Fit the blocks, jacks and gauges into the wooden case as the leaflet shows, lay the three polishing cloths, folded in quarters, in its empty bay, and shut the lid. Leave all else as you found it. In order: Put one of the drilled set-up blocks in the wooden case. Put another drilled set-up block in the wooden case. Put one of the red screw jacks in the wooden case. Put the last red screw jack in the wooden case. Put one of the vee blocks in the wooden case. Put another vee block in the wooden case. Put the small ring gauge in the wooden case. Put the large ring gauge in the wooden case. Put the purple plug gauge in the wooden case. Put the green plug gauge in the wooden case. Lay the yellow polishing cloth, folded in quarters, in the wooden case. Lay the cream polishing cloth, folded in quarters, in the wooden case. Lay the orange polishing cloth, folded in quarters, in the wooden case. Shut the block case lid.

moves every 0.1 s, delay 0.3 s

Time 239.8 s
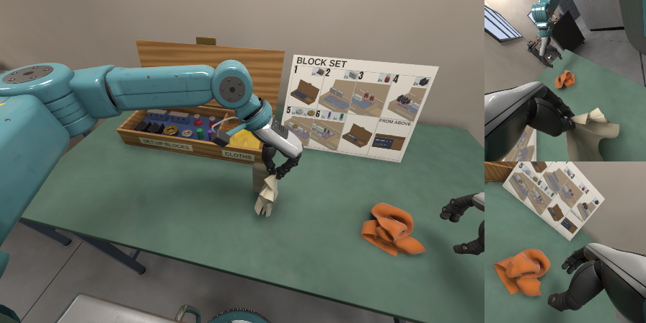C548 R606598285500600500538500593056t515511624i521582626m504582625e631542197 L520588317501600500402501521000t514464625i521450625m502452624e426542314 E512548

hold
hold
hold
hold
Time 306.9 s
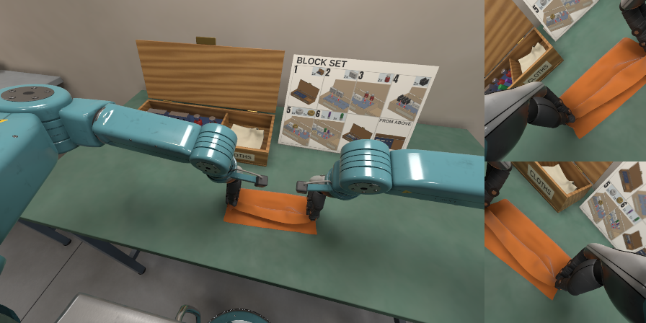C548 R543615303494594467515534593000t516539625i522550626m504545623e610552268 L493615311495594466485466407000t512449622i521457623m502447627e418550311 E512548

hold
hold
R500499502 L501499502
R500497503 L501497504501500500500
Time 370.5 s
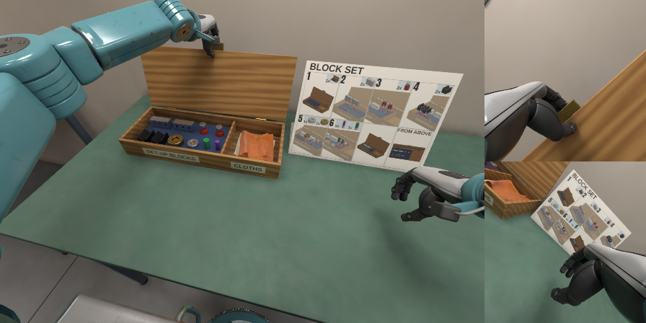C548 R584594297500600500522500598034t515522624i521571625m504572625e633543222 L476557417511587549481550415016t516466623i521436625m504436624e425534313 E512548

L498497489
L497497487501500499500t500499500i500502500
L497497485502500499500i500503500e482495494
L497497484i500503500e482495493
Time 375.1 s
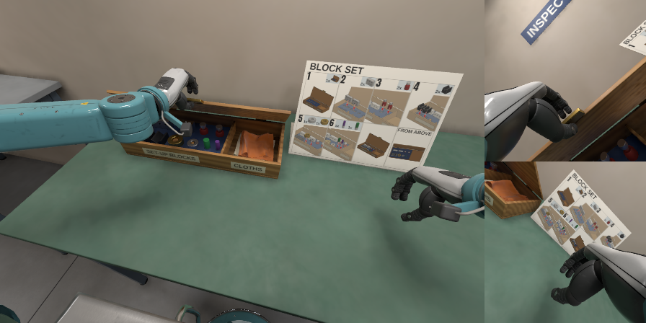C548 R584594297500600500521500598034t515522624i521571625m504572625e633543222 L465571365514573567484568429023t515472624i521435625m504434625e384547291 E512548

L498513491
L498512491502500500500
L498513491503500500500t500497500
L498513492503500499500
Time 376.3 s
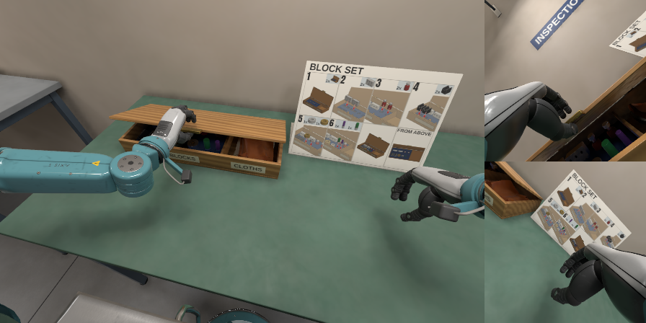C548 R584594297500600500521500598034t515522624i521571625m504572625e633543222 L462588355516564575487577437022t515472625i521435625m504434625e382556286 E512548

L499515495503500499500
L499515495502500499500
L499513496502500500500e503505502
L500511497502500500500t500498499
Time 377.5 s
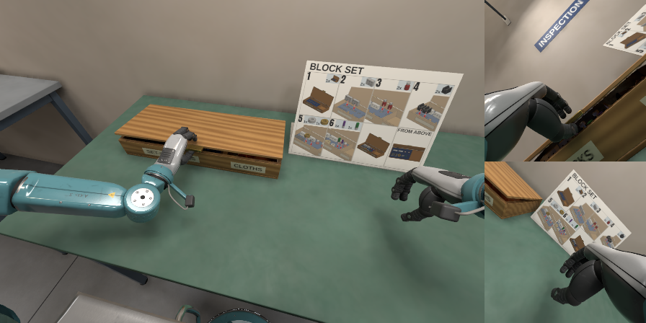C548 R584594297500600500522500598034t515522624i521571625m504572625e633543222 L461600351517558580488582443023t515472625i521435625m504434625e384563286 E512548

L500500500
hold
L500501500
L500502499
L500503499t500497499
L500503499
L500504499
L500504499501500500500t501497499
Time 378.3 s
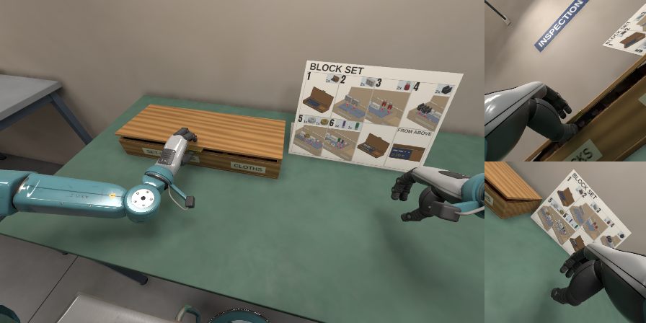C548 R584594297500600500522500598034t515522624i521571625m504572625e633543222 L461601351517558580488582443023t515472625i521435625m504434625e384564286 E512548

L500504499
L499503499
L499503499
L500503498t500498500
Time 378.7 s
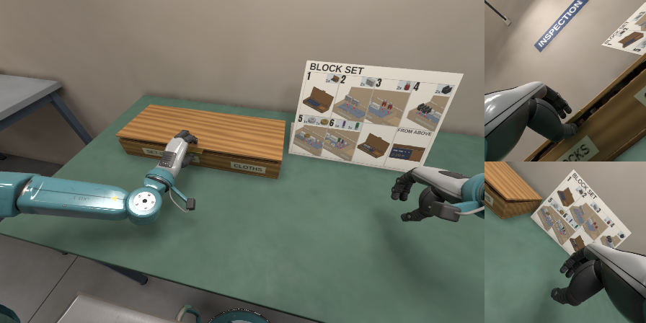C548 R584594297500600500522500598034t515522624i521571625m504572625e633543222 L461603351517557580487582444022t515471624i521435625m504434625e385565287 E512548

L500504498
L500504499
L500504500t500498500
L500503500
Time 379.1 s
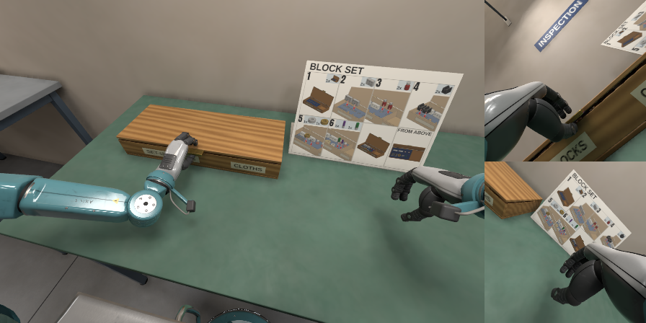C548 R584594297500600500522500598034t515522624i521571625m504572625e633543222 L461605350517557580488582444022t515471624i521435625m504434625e385566286 E512548

L500503499
L500504499
L500504500t499500500
L500504500t500501500
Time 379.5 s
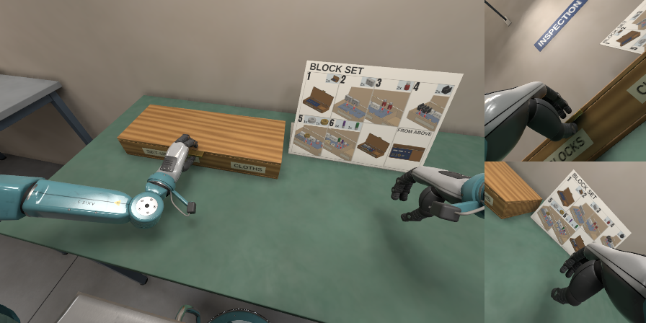C548 R584594297500600500522500598034t515522624i521571625m504572625e633543222 L461606350517557580488582444021t515470624i521435625m504434625e386566287 E512548

L500503500t500502500
hold
hold
L500501500
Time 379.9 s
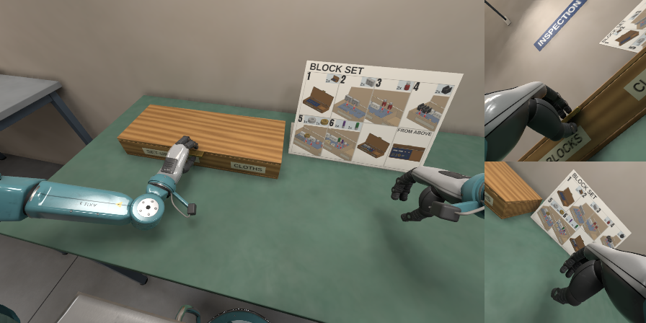C548 R584594297500600500522500598034t515522624i521571625m504572625e633543222 L461608350517557580488582444022t515471624i521434625m504434625e386567287 E512548

hold
Li500501500
hold
L500500499t500506500i500495500m500495500
L499499497t500511500i499487499m500487499
L498498494499500499500t500516500i499481499m500482499
L498497490t500514500i500486500m500486500
L497497486499500500500m500493500
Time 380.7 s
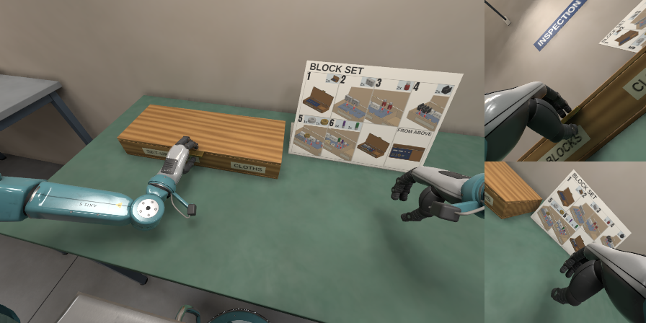C548 R584594297500600500522500598034t515522624i521571625m504572625e633543222 L461608349517557580487582444033t515477624i521429625m504429625e386567286 E512548

L496497483i501499500e494495495
L496496481498500501500
L496494481497500501500
L495492483496500501500
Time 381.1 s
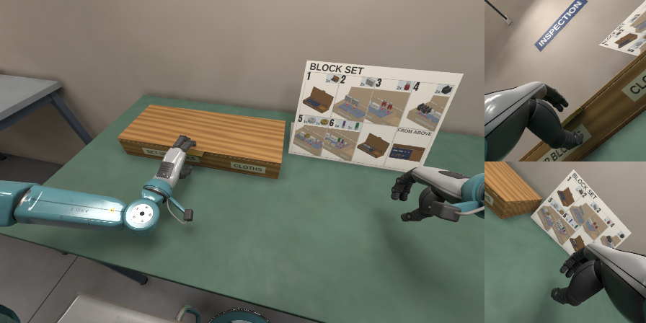C548 R584594297500600500521500598034t515522624i521571625m504572625e633543222 L460607344518558579488581443060t515490624i521415625m504415625e383566284 E512548

L495489485495500501500
L495486487494500501500
L495484488493500501500
L496487492495500501500
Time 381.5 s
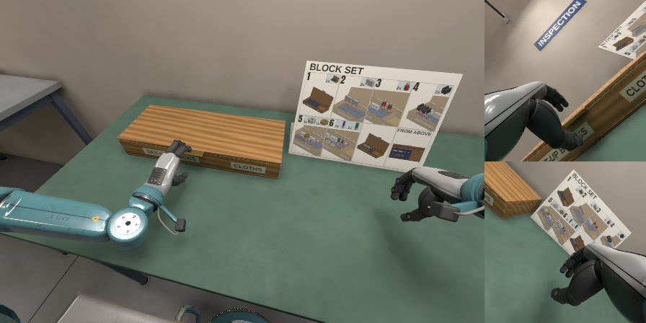C548 R584594297500600500522500598034t515522624i521571625m504572625e633543222 L458604336517563576487578438060t515491624i521416625m504415625e380563280 E512548

L498493496
L500499499499500500500
hold
hold
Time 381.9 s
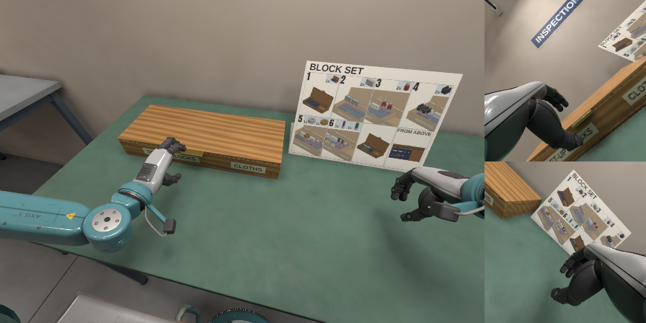C548 R584594297500600500522500598034t515522624i521571625m504572625e633543222 L456599332516568571486573433060t515491624i521416625m504415625e376559277 E512548

hold
B495500500
B483500500
B468500500
B456500500
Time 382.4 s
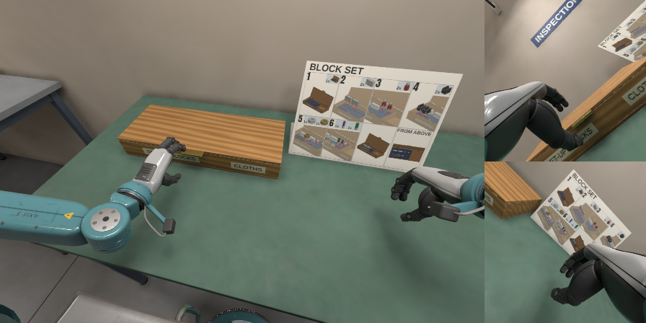C548 R584594297500600500522500598034t515522624i521571625m504572625e632543221 L456599332516569571486573433060t515491624i521416625m504415625e376559276 E512548

B451500500
B454500500
B465500500
B482500500
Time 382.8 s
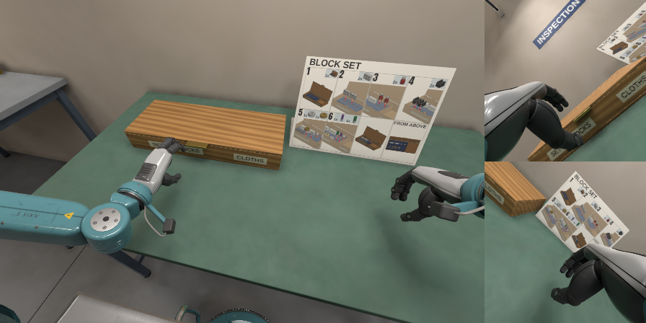C548 R584594297500600500521500598034t515522624i521571625m504572625e632543220 L456599332516569571486573433060t515491624i521416625m504415625e376559275 E512548

hold
hold
hold
hold
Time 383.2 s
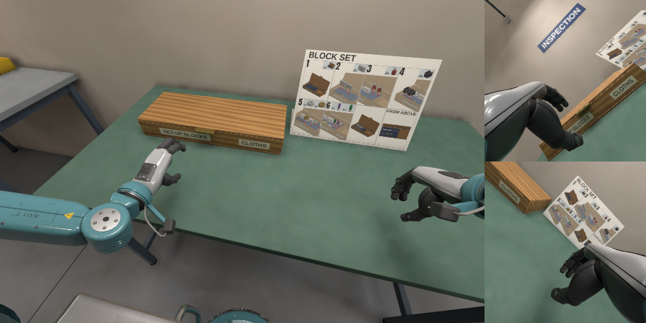C548 R584594298500600500522500598034t515522624i521571625m504572625e633543223 L456599333516569571486573433060t515491624i521416625m504415625e376559278 E512548

hold
hold
hold
hold
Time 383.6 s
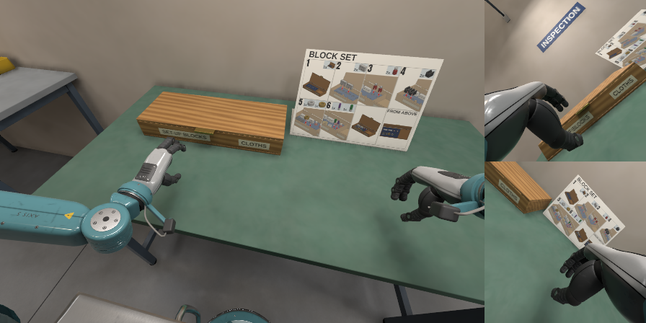C548 R584594297500600500522500598034t515522624i521571625m504572625e633543222 L456599332516569571486573433060t515491624i521416625m504415625e376559277 E512548

hold
hold
hold
hold
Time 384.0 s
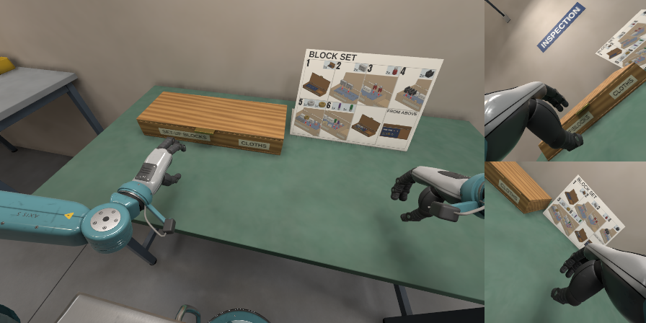C548 R584594297500600500522500598034t515522624i521571625m504572625e633543222 L456599332516569571486573433060t515491624i521416625m504415625e376559277 E512548

hold
hold
hold
hold
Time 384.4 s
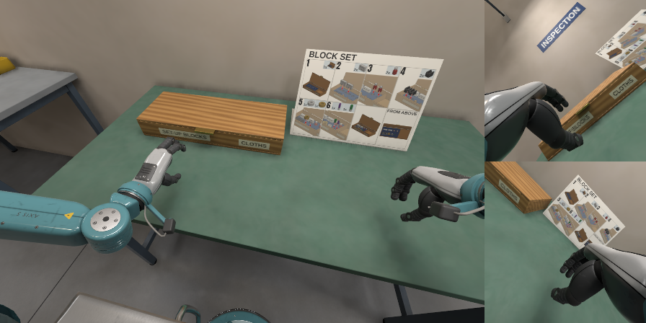C548 R584594297500600500522500598034t515522624i521571625m504572625e633543222 L456599332516569571486573433060t515491624i521416625m504415625e376559277 E512548

hold
hold
hold
hold
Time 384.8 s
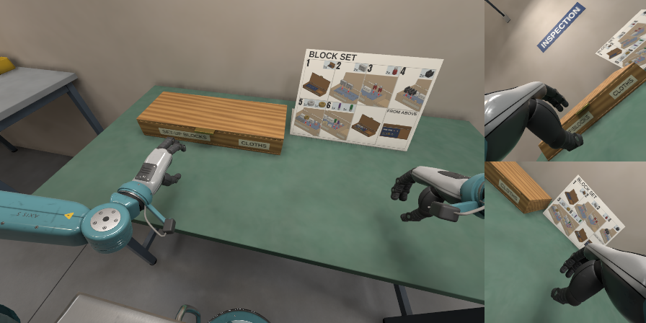C548 R584594297500600500522500598034t515522624i521571625m504572625e633543222 L456599332516569571486573433060t515491624i521416625m504415625e376559277 E512548

done
